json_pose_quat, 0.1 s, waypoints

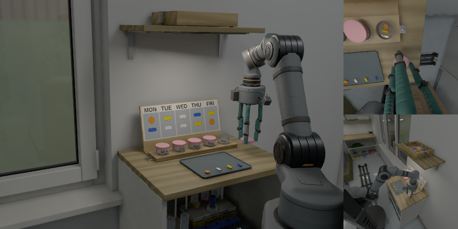R 226 -500 859, 0 1 -100, -11 -99 -1, 50. Base. Camera 183 742 1253, 26 -93 -25, -96 -27 2
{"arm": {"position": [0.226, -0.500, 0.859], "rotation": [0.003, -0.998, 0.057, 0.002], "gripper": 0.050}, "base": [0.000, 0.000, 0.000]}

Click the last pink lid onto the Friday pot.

{"arm": {"position": [0.290, -0.530, 0.874], "rotation": [0.000, -0.998, 0.056, 0.000], "gripper": 0.049}, "base": [0.000, 0.000, 0.001]}
